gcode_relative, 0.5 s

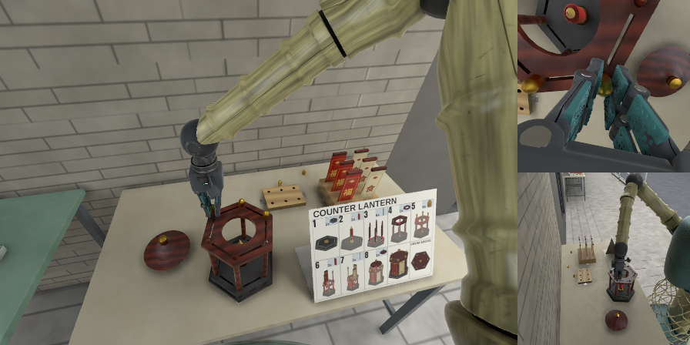R 582 106 255, 0 1 -100, -5 100 1, 14. Base. Head -3 40. Camera 135 -5 758, 76 -4 -65, -5 -100 0

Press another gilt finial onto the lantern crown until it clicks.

G91 G1 X0.3 Y-0.7 Z-20.4 A0.0 B0.0 C0.0 S0.0
